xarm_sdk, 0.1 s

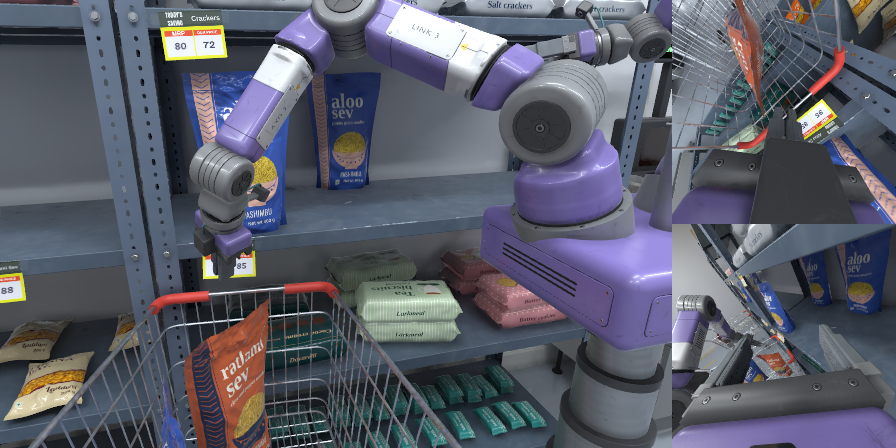R 349 -7 1267, 42 89 -19, 84 -46 -28, 94. L 278 617 916, 46 6 -89, 75 50 43, 6. Camera -472 603 1242, 92 -24 -32, -26 -97 -1
right.set_servo_cartesian([349.0, -7.3, 1267.2, -123.2, -70.1, 6.0])
right.set_gripper_position(850)
left.set_servo_cartesian([277.6, 616.9, 915.6, 154.3, 10.6, 118.7])
left.set_gripper_position(54)

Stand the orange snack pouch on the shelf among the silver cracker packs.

right.set_servo_cartesian([349.2, -7.2, 1267.1, -123.2, -70.1, 6.0])
left.set_servo_cartesian([273.1, 611.3, 888.7, 154.9, 10.2, 122.3])
left.set_gripper_position(415)
